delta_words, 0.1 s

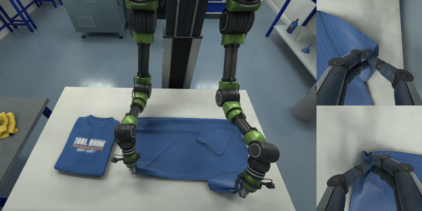R -128 824 196, 0 99 -13, -23 12 96, 0, tips 0 -6 146, 12 9 147, -12 9 147. L 369 778 96, 0 99 -13, -37 -12 -92, 0, tips 0 6 145, 12 -4 147, -12 -4 147. Base. Camera 1677, 0 81 58, 100 0 0

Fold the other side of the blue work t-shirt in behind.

R right 1 up 6 away 4 tipnear 2t500518490i500487495m500486494 L up 13 away 13 tipnear 2 open 1t500485492i500512494m500513494 B500500500
